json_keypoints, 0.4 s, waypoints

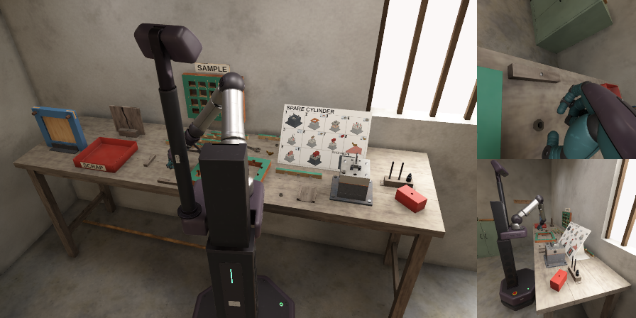R 410 350 36, 25 18 -95, -61 79 0, 17, tips 17 25 107, 18 69 108, 6 44 74, -10 40 66, -22 39 59. Base. Camera -972 -184 1055, 81 13 -57, 12 -99 -5
{"arm": {"points": [380.5, 328.1, 150.0, 421.3, 335.8, 35.9, 398.9, 364.8, 35.7], "thumb": [17.3, 24.5, 106.6], "index": [17.6, 68.6, 107.9], "middle": [6.5, 43.6, 73.7], "ring": [-9.8, 40.3, 65.7], "little": [-21.8, 38.9, 59.2]}, "base": [0.0, 0.0, 0.000]}

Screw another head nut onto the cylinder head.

{"arm": {"points": [383.3, 327.9, 110.1, 423.6, 334.1, -4.2, 402.6, 364.0, -4.1], "thumb": [17.3, 24.2, 106.6], "index": [17.6, 68.7, 107.9], "middle": [6.5, 43.7, 73.1], "ring": [-9.9, 40.3, 65.3], "little": [-21.4, 39.3, 58.8]}, "base": [0.0, 0.1, 0.000]}
